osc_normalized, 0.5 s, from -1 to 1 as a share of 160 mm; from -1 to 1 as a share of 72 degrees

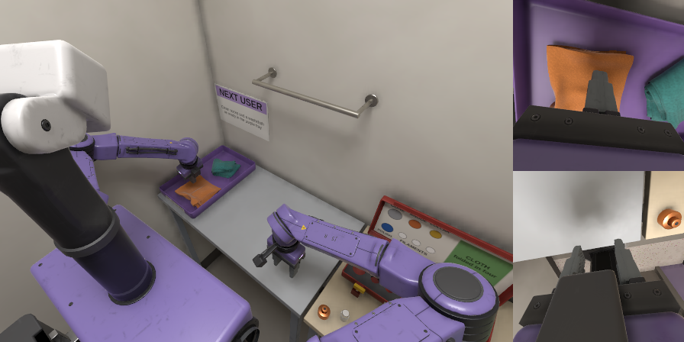R 361 -77 901, 0 0 -100, -9 -100 0, 47. L 489 472 859, 10 28 -95, 99 -10 8, 0. Base. Camera 34 -278 1638, 56 48 -68, 60 -80 -7

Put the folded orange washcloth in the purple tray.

[0.000, 0.000, 0.000, 0.000, 0.000, 0.000, 0.00, 0.128, 0.094, -0.188, 0.074, 0.031, 0.005, 0.99, 0.000, 0.000, 0.000]
